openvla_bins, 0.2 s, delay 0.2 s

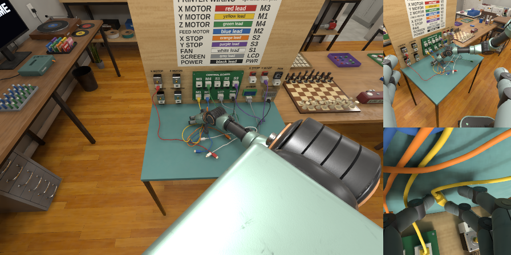R 19 -47 965, -40 1 92, -90 19 -39, 21, tips 0 -26 143, 12 22 146, -12 3 143. L -351 30 221, 70 -33 63, 68 57 -46, 126, tips 0 75 145, 12 -74 147, -12 -74 147. Base. Camera 746, 0 -62 -78

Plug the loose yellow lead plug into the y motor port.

128 128 128 128 128 128 17 128 132 128 128 127 129 128 128 128 128 128 128 128 128 128 255 128 128 128 128 128 128 128 128 128 128 128 128
